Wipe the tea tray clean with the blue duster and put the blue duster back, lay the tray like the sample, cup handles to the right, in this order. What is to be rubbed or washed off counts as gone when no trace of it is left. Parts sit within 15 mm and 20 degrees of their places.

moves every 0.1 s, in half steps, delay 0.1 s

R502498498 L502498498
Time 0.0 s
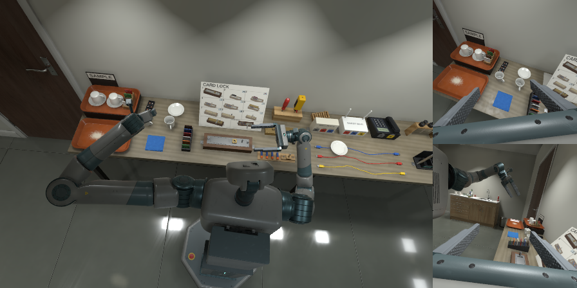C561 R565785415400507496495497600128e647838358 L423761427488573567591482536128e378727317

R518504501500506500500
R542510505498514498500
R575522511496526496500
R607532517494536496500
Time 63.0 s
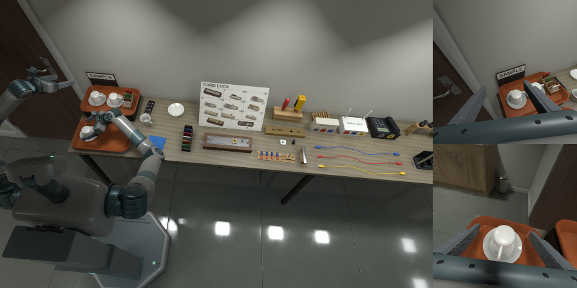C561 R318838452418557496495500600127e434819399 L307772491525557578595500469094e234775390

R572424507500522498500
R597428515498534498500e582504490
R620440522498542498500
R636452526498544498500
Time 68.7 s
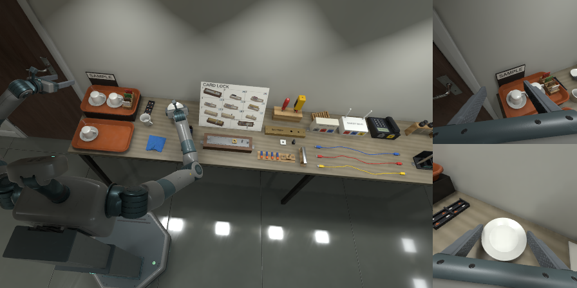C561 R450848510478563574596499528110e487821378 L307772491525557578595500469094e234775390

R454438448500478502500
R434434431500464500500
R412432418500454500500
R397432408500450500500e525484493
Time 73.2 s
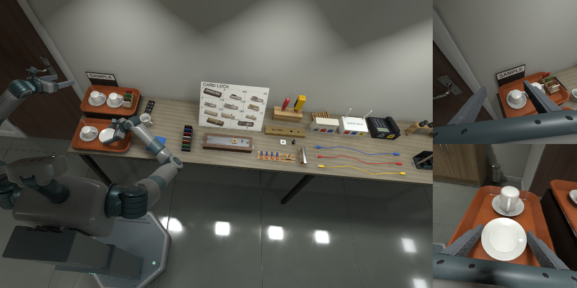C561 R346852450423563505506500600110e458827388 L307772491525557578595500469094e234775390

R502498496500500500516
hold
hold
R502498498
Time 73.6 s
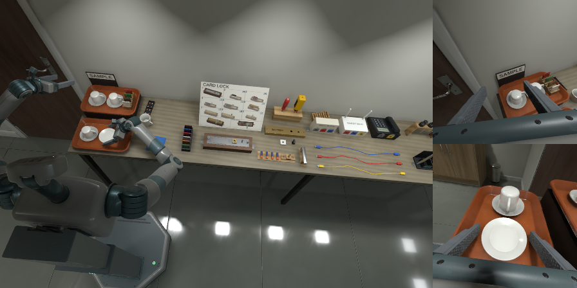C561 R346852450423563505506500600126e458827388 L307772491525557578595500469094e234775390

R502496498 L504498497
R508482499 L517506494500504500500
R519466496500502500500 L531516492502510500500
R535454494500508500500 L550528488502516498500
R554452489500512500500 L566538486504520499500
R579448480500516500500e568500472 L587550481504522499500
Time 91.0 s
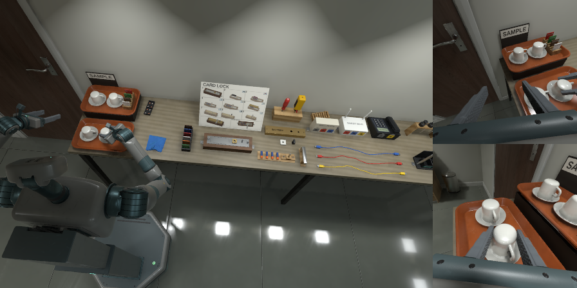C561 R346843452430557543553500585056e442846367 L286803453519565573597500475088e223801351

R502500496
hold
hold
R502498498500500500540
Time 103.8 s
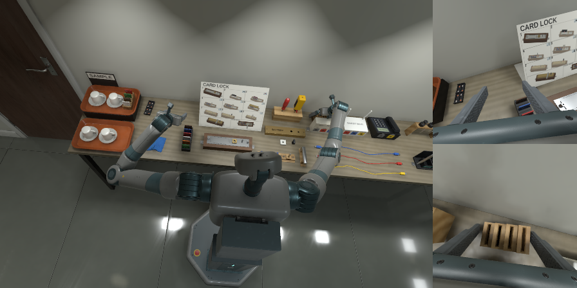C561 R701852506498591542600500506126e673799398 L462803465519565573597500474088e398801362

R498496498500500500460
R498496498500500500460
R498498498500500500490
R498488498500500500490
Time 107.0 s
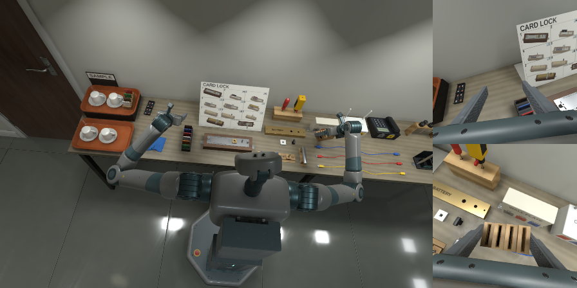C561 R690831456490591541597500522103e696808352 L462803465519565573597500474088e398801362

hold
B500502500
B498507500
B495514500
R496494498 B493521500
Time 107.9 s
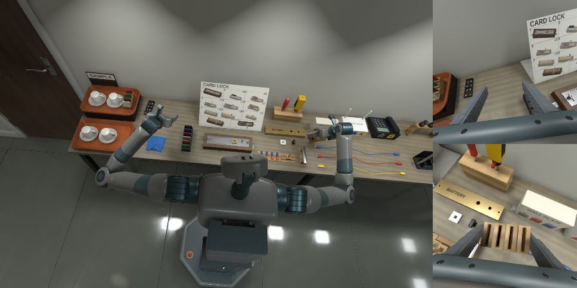C561 R673831452490591541597501523103e679808348 L444803460519566573597500475088e380801358

B483553500
B481558500
B480562501
B479564501
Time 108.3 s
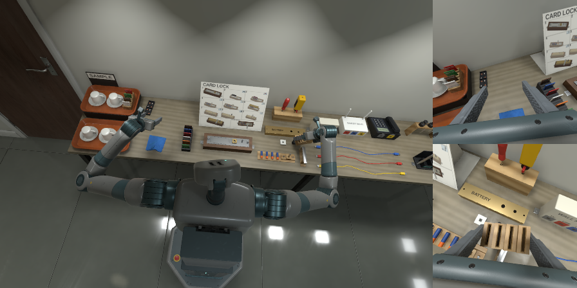C561 R648831445490591541597501522103e654808342 L420802454519565573597500475088e356801352

B478567501
B478569500
B478570500
B477570501
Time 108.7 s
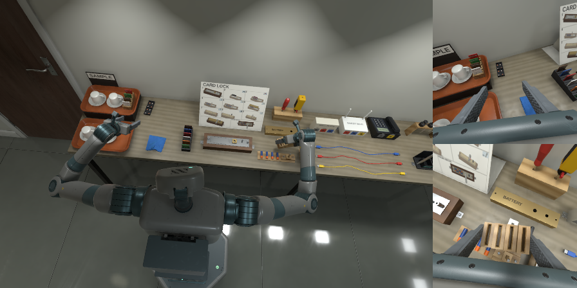C561 R618831438490591541597500523103e624808335 L390802446519565573597500475088e326801344

B477569501
B478567501
B479565500
B480562501
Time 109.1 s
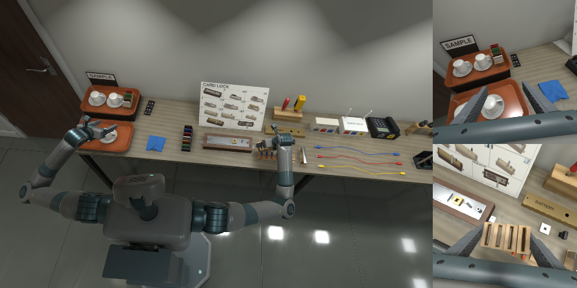C561 R588831431490591541597500523103e595808328 L360803438519565573597500475088e297801336

B481558500
B483553501
B484548500
B486543501
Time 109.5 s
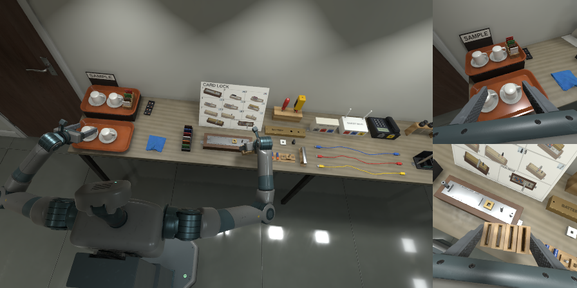C561 R564831425490591541597500523103e571808322 L336803432519565573597500475088e273801330

B488537500
B491530500
B493522500
B495515500
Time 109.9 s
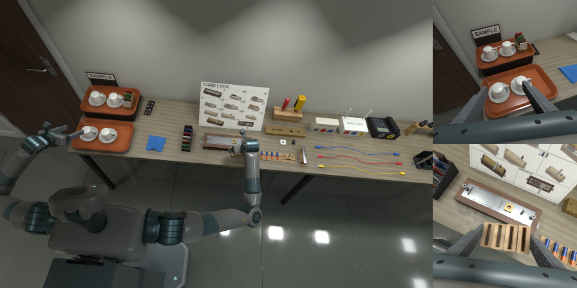C561 R551830422490591541597500523103e558808318 L322803429519565573597500475088e259801326

B498507500
hold
hold
hold
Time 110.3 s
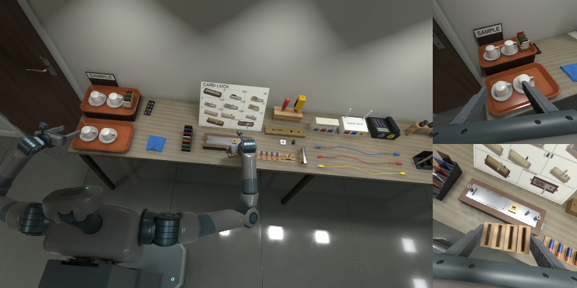C561 R549831421490591541597500523103e556808318 L321803429519565573597500475088e258801326

hold
hold
hold
hold
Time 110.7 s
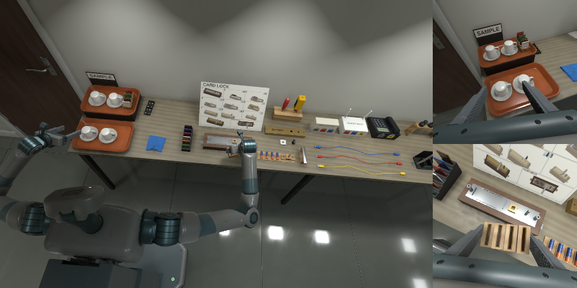C561 R549831421490591541597500523103e556808318 L321803428519565573597500475088e258801326

hold
R480494512500498500500
R458490527500494500500
R427486549500486500500
R403482566500478500500
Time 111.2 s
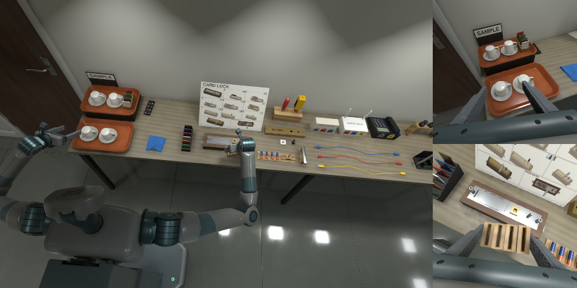C561 R545830425489591540597500526103e554808322 L321802428519565573597500475088e258801326

R383480575500472500500e450504602
R374478580502470500500e441504609
R369476580502468500500e435502608
R367478575502466500500e434496606
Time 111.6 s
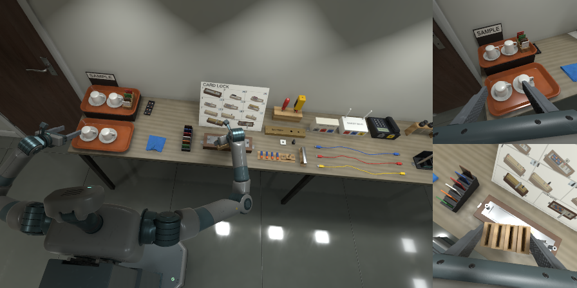C561 R526828437483591538592500540103e546809338 L321803429519566573597500475088e258801326

R365478573502466500500e430492602
R364480569502466500500e426488599
R360480564502468500500e423488595
R359482560502468500500e422486591
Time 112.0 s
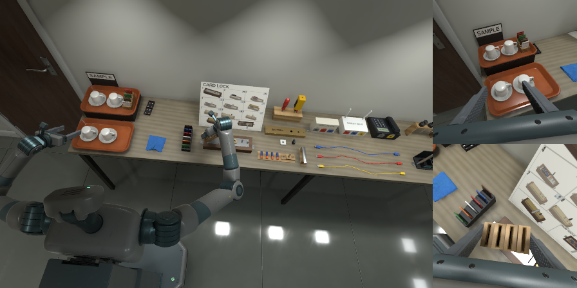C561 R505825448476591534583500556103e536807354 L321803429519566573597500475088e258801326

R356484554502468500500e418484588
R354486549500466500500e415484582
R353488543500466500500
R352490537502466500500
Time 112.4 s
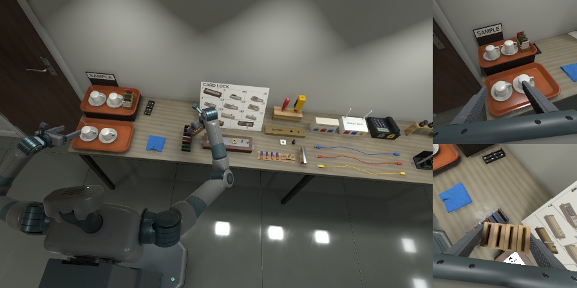C561 R482823457470591529571500570103e523805367 L321803429519565573597500475088e257801326

R351492531502468500500
R350494525502468500500e408486558
R348496518502468500500
R347496512500468500500
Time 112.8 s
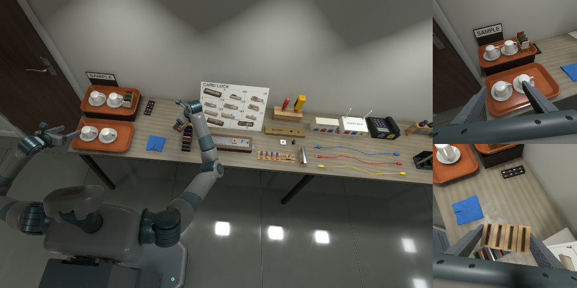C561 R459823462466591524558500582103e509802376 L321803429519565573597500475088e257801326

R346500506500468500500
R347500500500468502500e402486542
R347504494502468502500
R348504490502466502500
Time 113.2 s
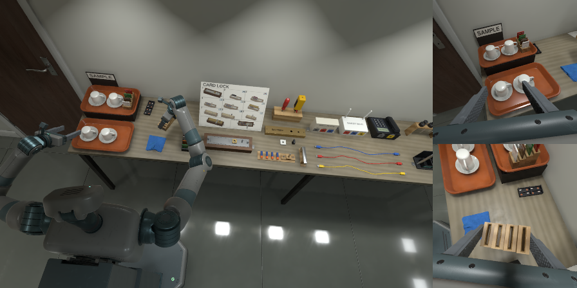C561 R434823463462591518543500590103e495800383 L320803429519565573597500475088e257801326

R349506484502466500500
R350508478500466500500e398482525
R350508472500466500500e396484521
R351510468500464500500e393484516
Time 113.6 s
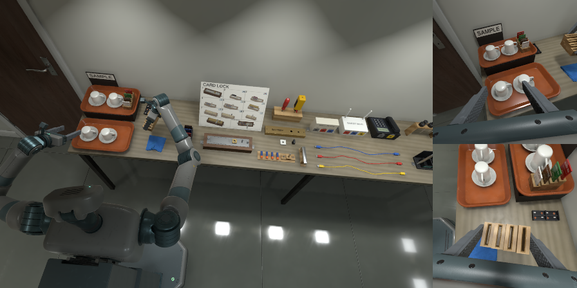C561 R411825460459591510525500597103e479798387 L320803429519565573597500475088e257801326

R351514464502464500500
R354514461502468500500
R356516457502476502500
R363518456
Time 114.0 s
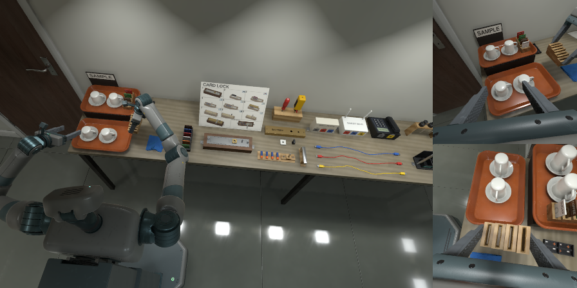C561 R387827455458591503508500600103e464795389 L320803429519565573597500475088e258801326

R382520458500496502500
R408520466e431508487
R443514476
hold
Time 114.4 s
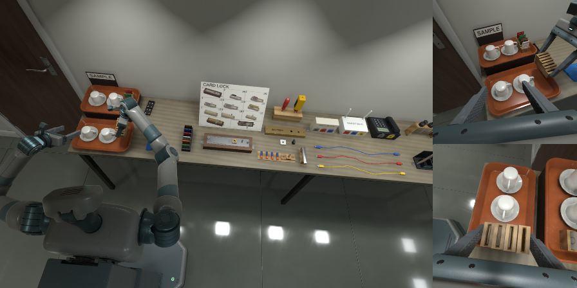C561 R371831450458591502506500600103e453796387 L320803428519565573597500475088e258801326

hold
hold
hold
hold
hold
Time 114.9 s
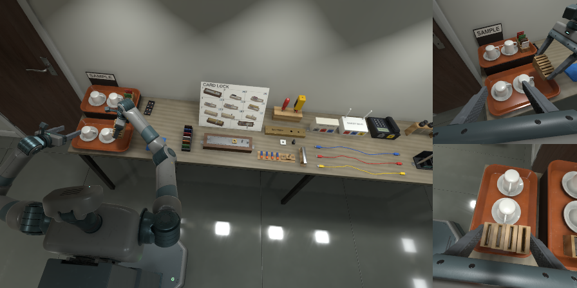C561 R369832449458591502506500600103e452797387 L320803428519565573597500475088e258801326

hold
R504496497
hold
hold
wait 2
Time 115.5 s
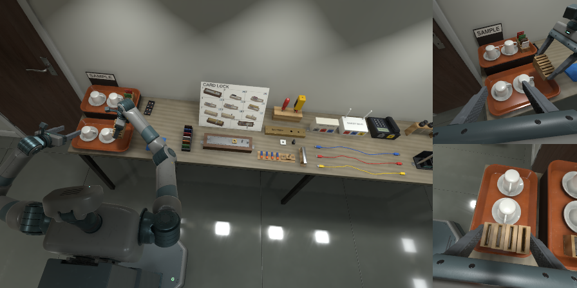C561 R370831449458591502506500600103e452797387 L321803428519565573597500475088e258801326

R506518497
R508540497
R508564497
R506576497
R504572499
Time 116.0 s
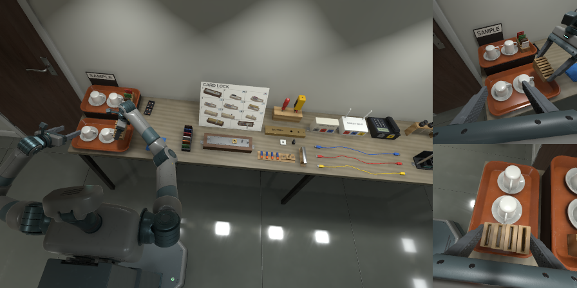C561 R370838449458591502506500600103e453801385 L321803428519565573597500475088e258801326

R504564497
R502552498
R502542498
R503530496
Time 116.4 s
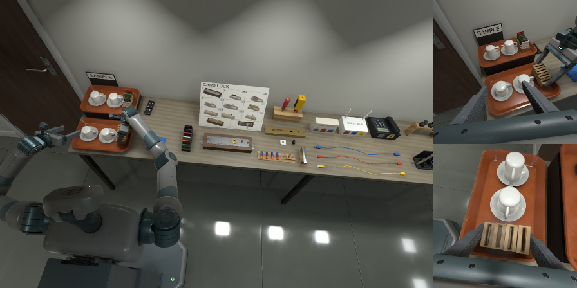C561 R371848449458591502506500600103e453804383 L320803429519565573597500475088e258801326

hold
hold
R502498498
hold
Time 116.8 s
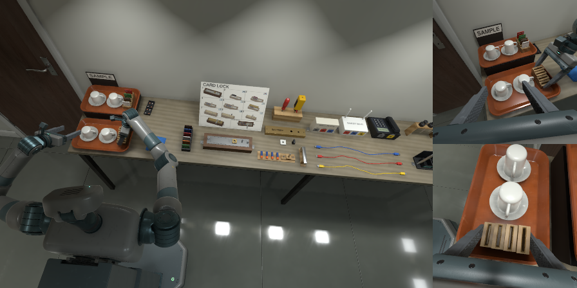C561 R371851449458591503506500600103e454805383 L320803428519565573597500475088e258801326

hold
R502498498500500500515 L502498498500500500469
hold
hold
hold
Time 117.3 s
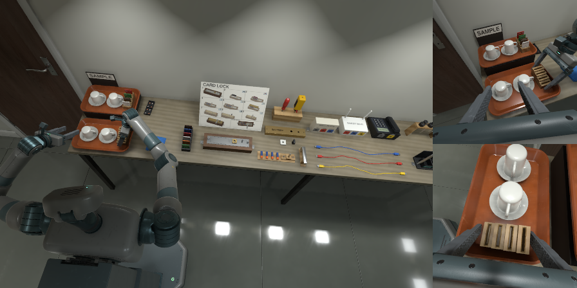C561 R371851449458591503506500600118e453805383 L321803429519565573597500475057e258801326

R503494496 L506496497
R508474497e498494502 L526496499
R514452498e503488506 L552498503
R521434497 L588498507
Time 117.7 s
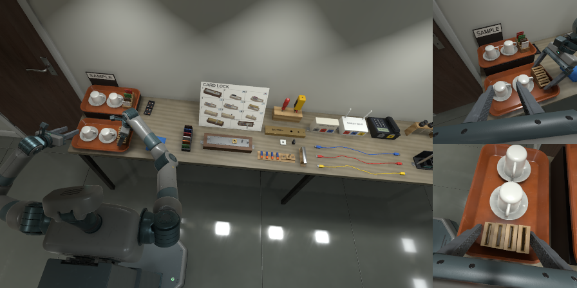C561 R371849449458591503506500600118e454805383 L323803429519566573597500475057e259802328

R527426495 L617498513e578550609
R536434489501500504500 L637498516e600556626
R549446478503500508500 L647498515e616554630
R575458463505502511500 L651498514e625546625
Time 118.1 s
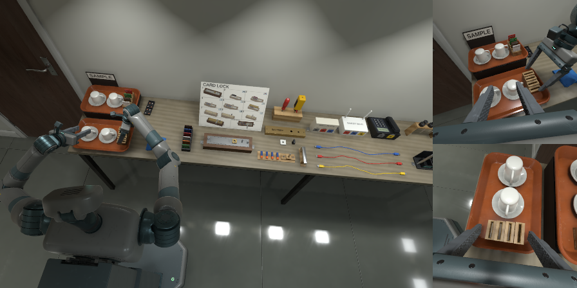C561 R376839448457590503506499600118e459804384 L342803431519566573597500475057e273810346

R598462448504504513500 L651498514e632540618
R619464437504506513500 L651500514e635534609
R628468430502506512500 L651500514e638528599
R635472427502506512500 L651502514e640522587
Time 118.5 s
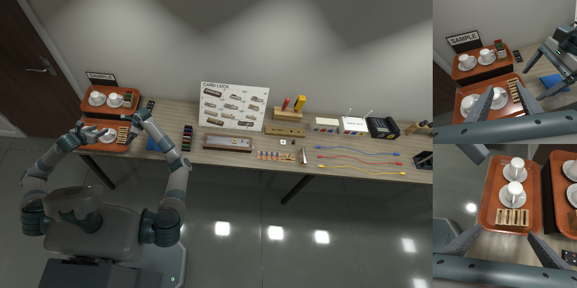C561 R393833440451587507509497600118e477814378 L365804434519566573597500475057e293816364

R637476425502508512500 L650504514e639516577
R637480425501508510500 L650504514e639512567
R637482425501510510500e642524430 L650506514e638508558
R637486425501512510500e647514425 L649506516502498500500e639506549
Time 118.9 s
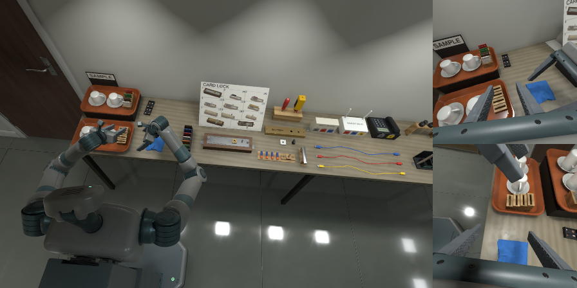C561 R413830429446583511514496599118e496821368 L388805437519566573597500475057e315818376

R639490425501514510500e645512412 L647508515504496501500e636504540
R637494425501514510500e632518400 L647510515e635502532
R637496425501516510500e623518389 L646512513504494499500
R635500427501518510500e617516378 L645516515504494499500
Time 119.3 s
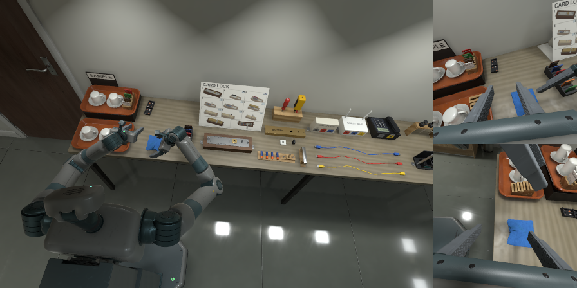C561 R435829418442580517522496597118e519824353 L412807440517565574597500478057e337818381

R635504427501520510500e612512365 L645518515504494499500
R635510427503522510500e608508353 L643522515504494499500
R635516427503526510500e601502342 L643522515504494499500
R632522429503530510500e593498329 L641526515506494499500
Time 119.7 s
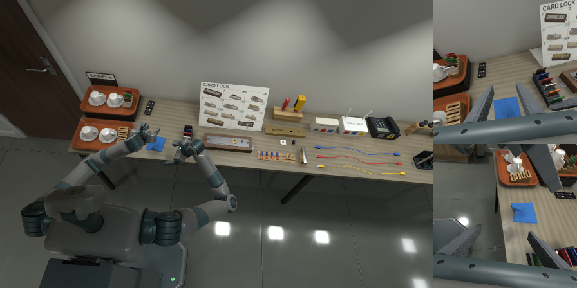C561 R457830406440576525534496594118e536825330 L434810442514563576598501481057e357817383

R630526430503532510500e568504321 L639530514506494499500
R630534432503536510500e547508312 L637538514506494499500
R628542432502538512500e526510306 L633544515506492497500
R623550436504542513500e507510305 L627552517506490497500
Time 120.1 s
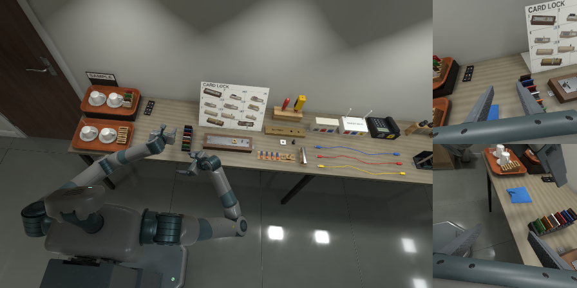C561 R477835396441571537551498586118e545826301 L456816445511561578599501485057e375815381

R617554439505542511500 L615556515506488497500
R600548449505538509500e488498345 L591554514506490497500
R578542458503530506500e486494379 L563546510506490499500
R558532469501524504500 L533532508
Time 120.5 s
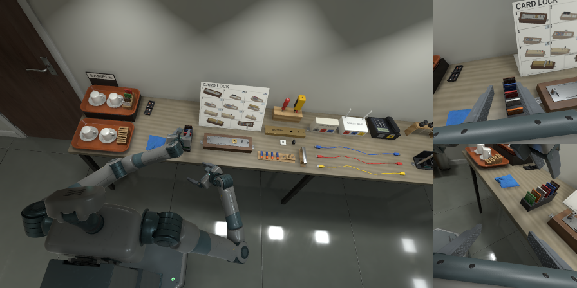C561 R494843388446567551568500573118e544827275 L473824447506558581600501492057e390813376

R544526475502518502500
R528518484 L502508500502500498500
hold
L498500498
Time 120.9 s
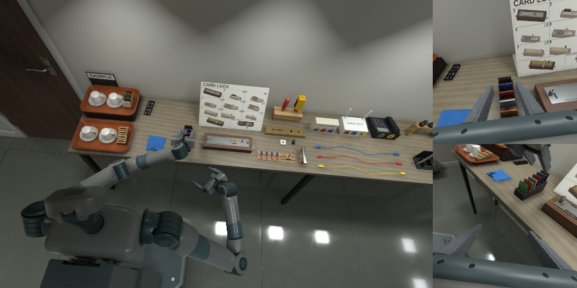C561 R500847385449566555573500568118e542827267 L475827448505557582600500493057e392813375

hold
hold
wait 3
R496496499 L494496499
R494496501
